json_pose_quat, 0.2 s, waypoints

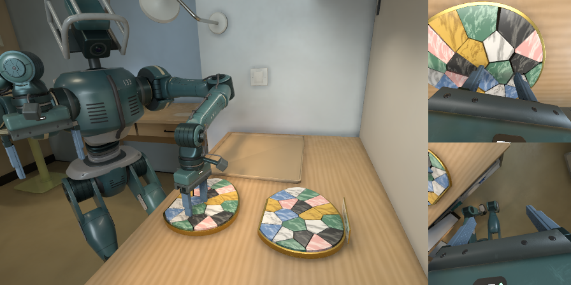R 340 -257 229, 0 0 -100, 0 -100 0, 110. L 485 23 33, -1 0 -100, 24 -97 0, 65. Base. Camera 980 -355 444, -68 64 -35, 70 71 -7
{"right": {"position": [0.340, -0.257, 0.229], "rotation": [0.000, -1.000, 0.000, 0.000], "gripper": 0.110}, "left": {"position": [0.485, 0.023, 0.033], "rotation": [0.001, 0.992, 0.122, -0.004], "gripper": 0.065}, "base": [0.000, 0.000, 0.000]}

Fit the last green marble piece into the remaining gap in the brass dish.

{"left": {"position": [0.485, 0.023, 0.063], "rotation": [0.001, 0.993, 0.118, -0.004], "gripper": 0.104}, "base": [0.000, 0.001, 0.001]}
